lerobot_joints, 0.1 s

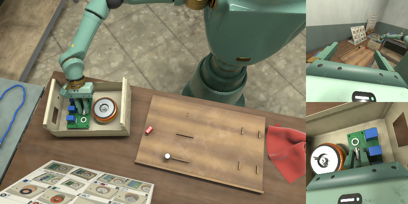R joints 77 91 -91 70 -71 48 -54, 452 -673 40, 55 5 -83, 9 -100 0, 19. L joints 45 40 23 129 -107 101 -38, 403 242 404, 49 -86 -13, -87 -48 -6, 110. Torso joints 303. Camera 755 -315 892, -39 -8 -92, -9 99 -4
{"right_j1.pos": 76.8, "right_j2.pos": 90.6, "right_j3.pos": -90.6, "right_j4.pos": 69.7, "right_j5.pos": -70.6, "right_j6.pos": 47.7, "right_j7.pos": -54.2, "right_grip.pos": 17, "left_j1.pos": 45.0, "left_j2.pos": 40.3, "left_j3.pos": 23.3, "left_j4.pos": 129.1, "left_j5.pos": -106.8, "left_j6.pos": 101.0, "left_j7.pos": -38.4, "left_grip.pos": 100, "t1.pos": 302.6}

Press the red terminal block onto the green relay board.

{"right_j1.pos": 76.9, "right_j2.pos": 90.7, "right_j3.pos": -90.4, "right_j4.pos": 69.8, "right_j5.pos": -70.9, "right_j6.pos": 47.9, "right_j7.pos": -54.0, "right_grip.pos": 17, "left_j1.pos": 45.0, "left_j2.pos": 40.3, "left_j3.pos": 23.3, "left_j4.pos": 129.2, "left_j5.pos": -106.8, "left_j6.pos": 101.0, "left_j7.pos": -38.4, "left_grip.pos": 100, "t1.pos": 302.6}
